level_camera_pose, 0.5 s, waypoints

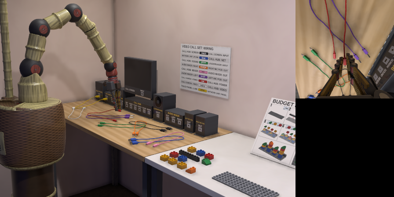R -195 572 2325, 16 98 -11, 62 -1 79, 11. Base. Camera 1451, 0 21 98, 100 0 0
R451643831516598489562499579011 B500500500

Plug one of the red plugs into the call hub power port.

R433602845520598499511499599000
